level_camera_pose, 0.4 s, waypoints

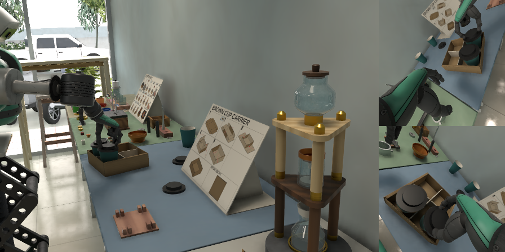R -350 438 1443, -6 100 -6, 73 8 68, 50, tips 15 14 124, 24 79 125, 6 80 125, -10 42 56, -22 42 51. L -484 406 1692, -1 100 -1, -98 0 22, 62, tips 15 -8 125, 24 -85 125, 7 -85 125, -10 -40 66, -22 -39 59. Base. Camera 557, -1 25 97, 100 4 0
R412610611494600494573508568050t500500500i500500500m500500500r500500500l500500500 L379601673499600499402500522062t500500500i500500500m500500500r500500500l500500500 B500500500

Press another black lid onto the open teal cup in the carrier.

R412611610499600500573501568035t501512499i499494499m500494499r500501500l501499501 Li500499500r500499499
